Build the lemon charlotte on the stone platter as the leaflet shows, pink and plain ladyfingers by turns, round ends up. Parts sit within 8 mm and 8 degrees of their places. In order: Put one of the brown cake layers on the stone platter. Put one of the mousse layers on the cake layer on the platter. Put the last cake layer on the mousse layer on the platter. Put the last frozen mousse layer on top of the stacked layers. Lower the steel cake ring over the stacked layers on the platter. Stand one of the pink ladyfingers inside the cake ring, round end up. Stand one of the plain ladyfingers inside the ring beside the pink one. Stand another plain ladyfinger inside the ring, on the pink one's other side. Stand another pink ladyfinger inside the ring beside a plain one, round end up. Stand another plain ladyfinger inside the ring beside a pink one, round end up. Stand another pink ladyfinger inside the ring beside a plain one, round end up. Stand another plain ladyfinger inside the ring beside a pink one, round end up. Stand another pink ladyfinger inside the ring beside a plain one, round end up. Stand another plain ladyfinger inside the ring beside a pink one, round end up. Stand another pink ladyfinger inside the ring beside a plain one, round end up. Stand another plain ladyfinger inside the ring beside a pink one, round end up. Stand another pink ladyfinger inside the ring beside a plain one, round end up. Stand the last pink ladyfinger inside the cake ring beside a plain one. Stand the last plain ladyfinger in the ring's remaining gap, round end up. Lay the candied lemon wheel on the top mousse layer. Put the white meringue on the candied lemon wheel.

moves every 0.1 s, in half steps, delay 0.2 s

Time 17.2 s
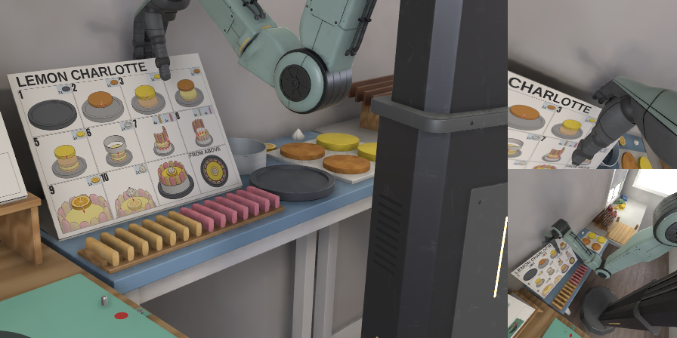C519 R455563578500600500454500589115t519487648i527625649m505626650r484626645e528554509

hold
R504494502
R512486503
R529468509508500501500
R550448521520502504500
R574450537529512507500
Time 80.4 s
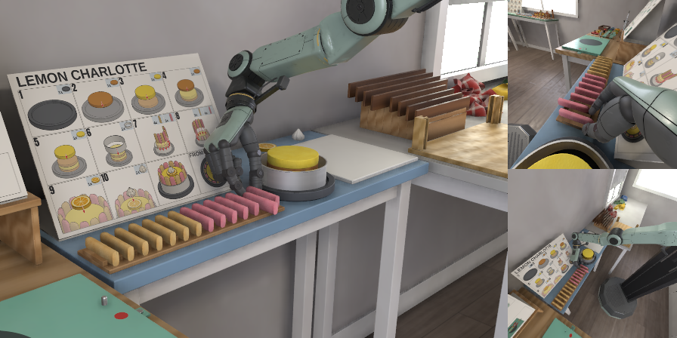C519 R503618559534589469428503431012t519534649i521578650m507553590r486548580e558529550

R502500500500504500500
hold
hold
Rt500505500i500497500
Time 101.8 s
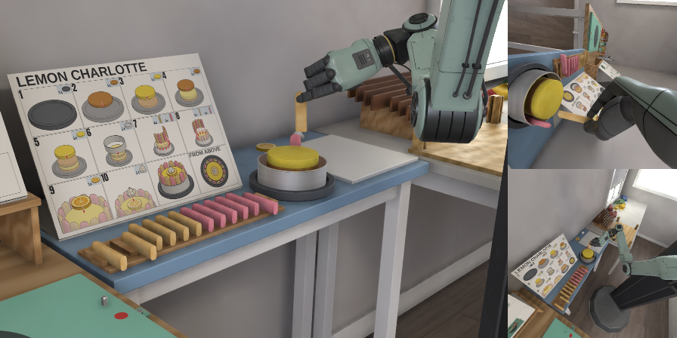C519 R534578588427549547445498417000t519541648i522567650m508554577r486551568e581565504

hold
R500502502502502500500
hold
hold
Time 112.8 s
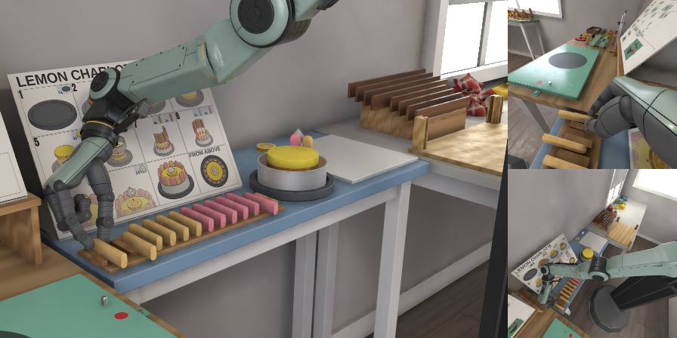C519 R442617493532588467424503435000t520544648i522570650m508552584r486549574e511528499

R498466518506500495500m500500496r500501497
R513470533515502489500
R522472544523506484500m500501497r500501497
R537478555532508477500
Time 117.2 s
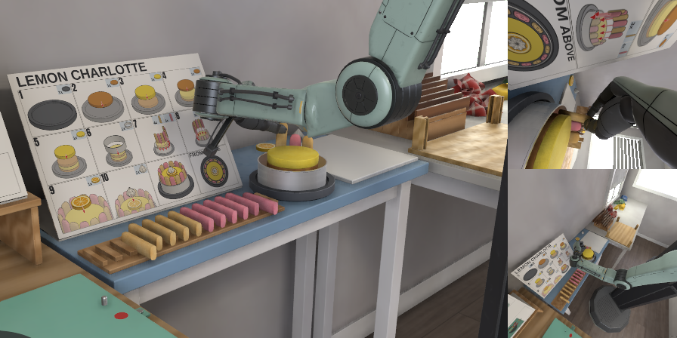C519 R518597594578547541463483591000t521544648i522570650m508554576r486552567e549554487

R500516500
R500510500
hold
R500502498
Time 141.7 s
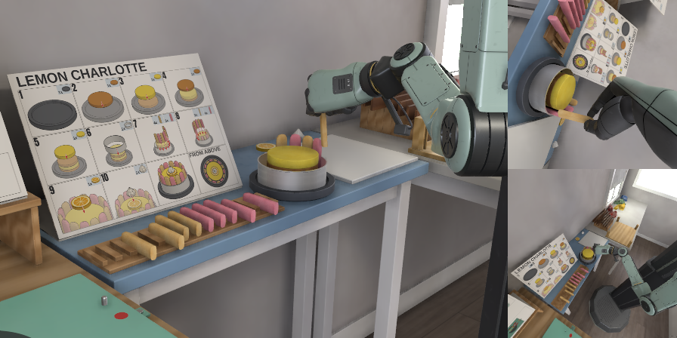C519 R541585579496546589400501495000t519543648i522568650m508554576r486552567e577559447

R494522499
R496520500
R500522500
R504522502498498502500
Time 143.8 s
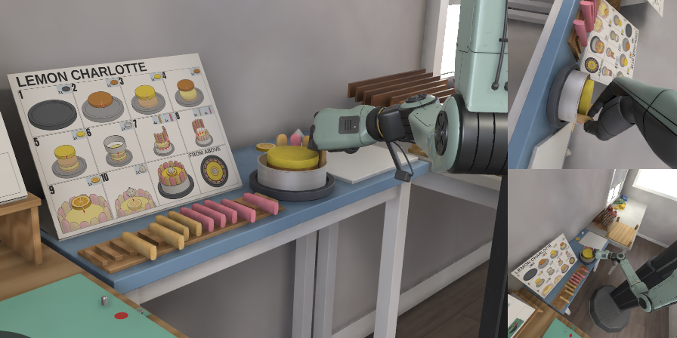C519 R542603580489546588401490493002t519541648i522570650m508554576r486552567e576560450

hold
Ri499503500m500500502r500499502
Ri500502500m500501505r500498506
Ri500502500m500499508r500497508
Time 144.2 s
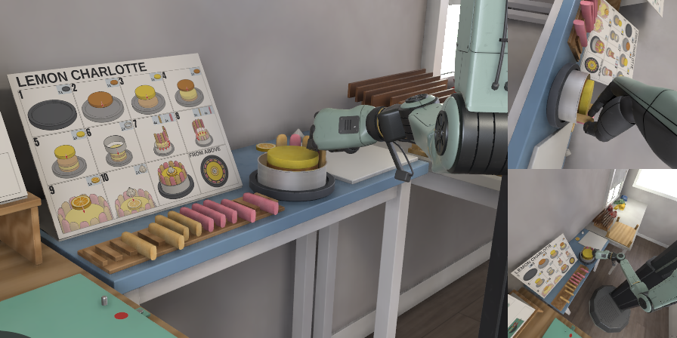C519 R542603580489546588401490493005t519539648i521572650m508554576r486552567e576560450

R500498500m500496507r500498508
R502494500m500499507r500499506
R502484500m500499504r500500504
R502474500m500500503
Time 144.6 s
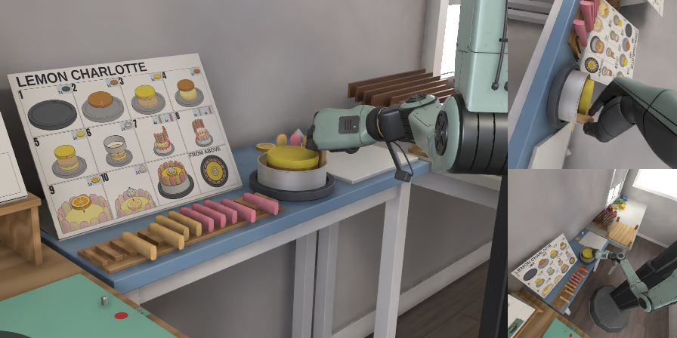C519 R542603580489546588401490493006t519538648i521575650m508552584r486548575e576560450

R500464500m500501502
R496458498500498500500
R479460492491488495500
R458468482481476490500
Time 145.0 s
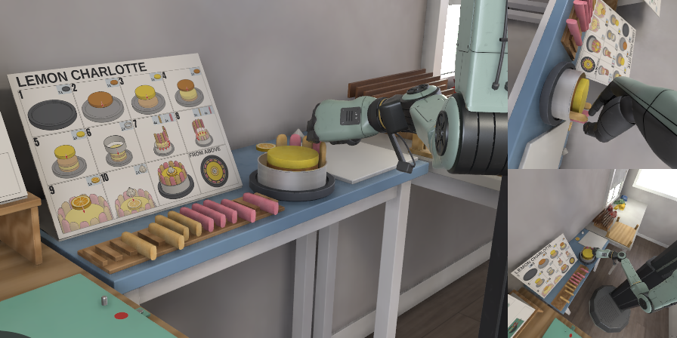C519 R543598580489546588401490493006t519538648i521575650m508552589r486548579e576559449

R443480475473466486500
R435492470466462485500
R433498468460462486500
R433498466458462486500
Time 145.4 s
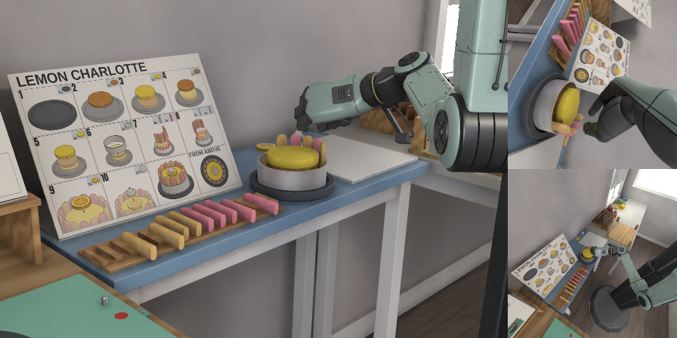C519 R534591576479557580403495478007t519538648i521575650m508553589r486548579e577560454

R435502466457462486500
R437506466454464484500
R441510469452468480500
R443514475454472478500
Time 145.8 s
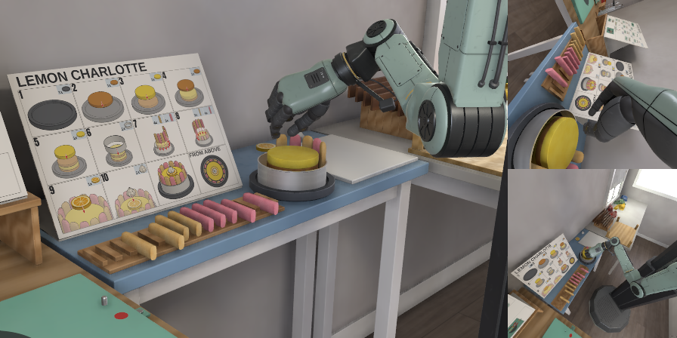C519 R519592567468580552412495453007t519538648i521575650m508553589r486548579e575560472

R450522481456476476500
R456528484457480472500
R465530487461484470500
R471528491467488471500
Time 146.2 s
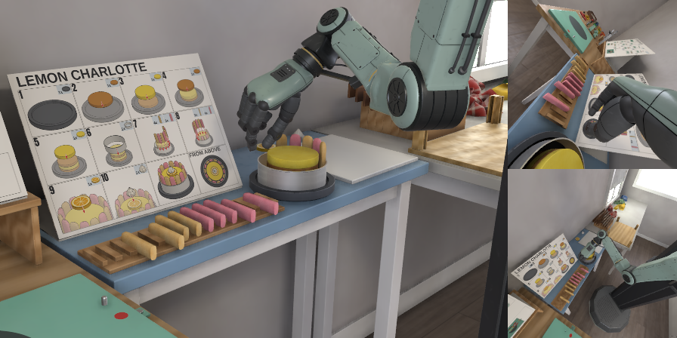C519 R508597560476596516422490438007t519538648i521575650m508553589r486548579e567555493

R477526494471490473500
R481522494477494472500
R485520493479496472500
R487518495481498472500
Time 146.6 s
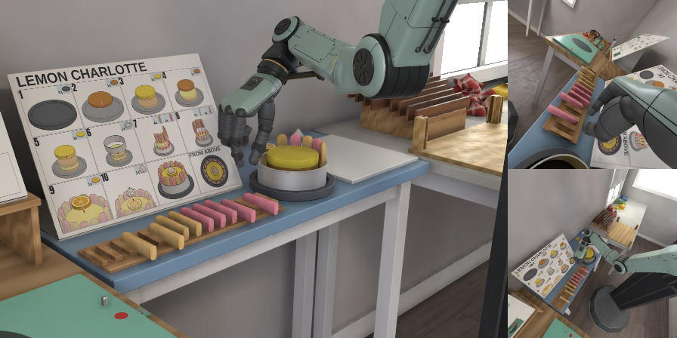C519 R502604557498599488426490433007t519538648i521575650m508553589r486548579e556547509

R489516495483500471500
R493514493485504471500
R495514494489506473500
R498518496494504482500
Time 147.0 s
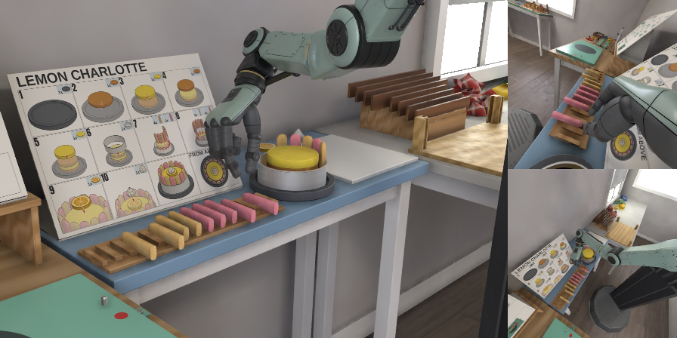C519 R500608555520594473426496433007t519538648i521575650m508553589r486548579e547537520

R500518498497502490500
hold
hold
hold
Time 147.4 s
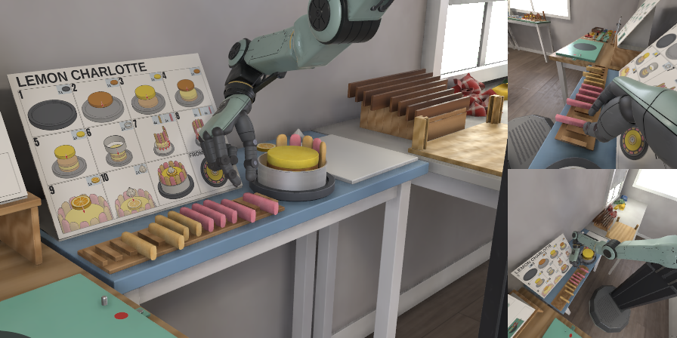C519 R500611553533588466424503435007t519538648i521575650m508553589r486548579e541529527

R503512494
R509524491
R509526491
R507520493
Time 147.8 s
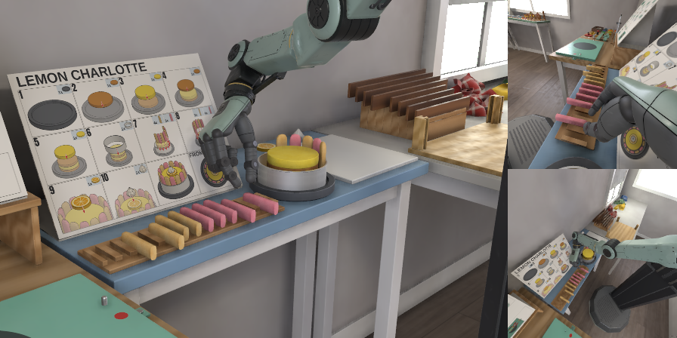C519 R501612553533588466424504435007t519538648i521575650m508553589r486548579e541529527

R506514495
R504510496
R502506496
R502504498
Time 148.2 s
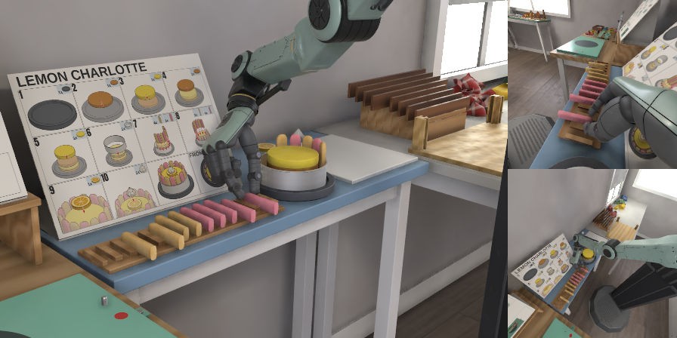C519 R502617551533588466424503435007t519538648i521575650m508553589r486548579e541530527

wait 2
Rt500502500i500497500
Rt500504500i500495500
Ri500495500
Rt500504500i500494500
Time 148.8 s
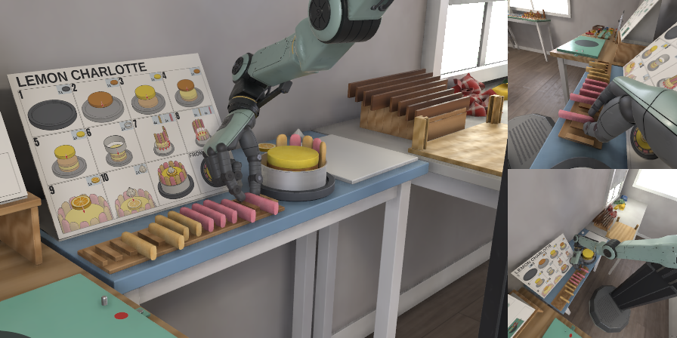C519 R502618551533588466424503435006t519538648i521574650m508553589r486548579e541530527

Rt500503500i501494500
Rt501500500i500497499
Rt501504498i501493497m500500499r500500499
Rt501510497i502490496m500500496r500500496
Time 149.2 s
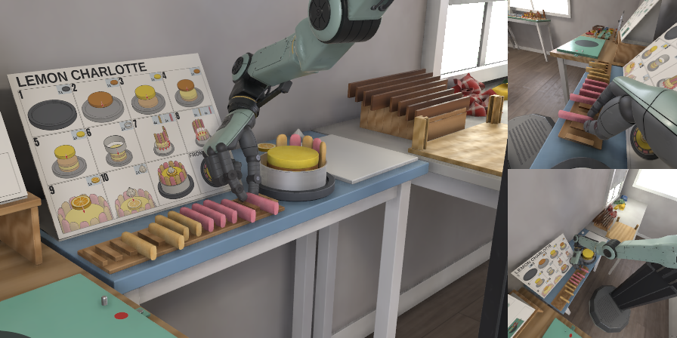C519 R502618551533588466424503435000t519542649i521570651m508553589r486548579e541530527

Rt501511497
Rt500507498i501495498m500500496r500500496
R500498500t500505499i500496499m500500496r500500497
R498494500m500500496r500500497
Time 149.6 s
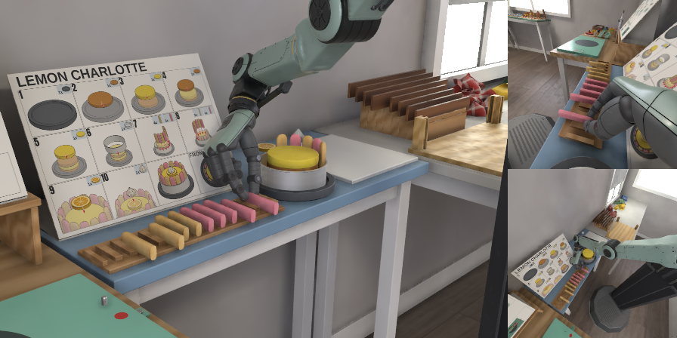C519 R503618551533588466424503435000t520542648i522568650m508553586r486548576e541530527

R496488502m500500496r500501497
R496482504m500500496
R493476507
R491470509r500501499
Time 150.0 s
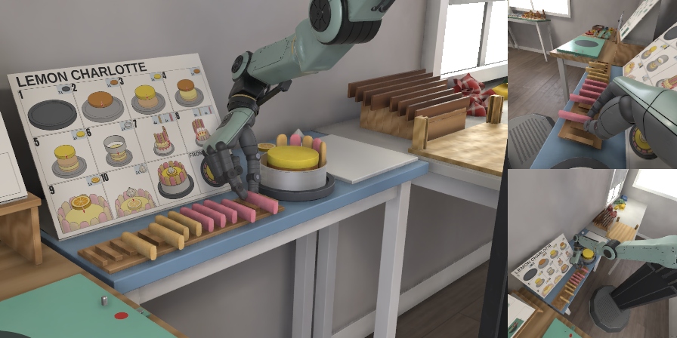C519 R502617551533588466424504435000t520542648i522569650m508553581r486549572e541530526

R491464513505498508500
R492464517510492519500
R496468516514490525500i501494498r500501499
R501474516520492522500t500507498i501493498m500501499
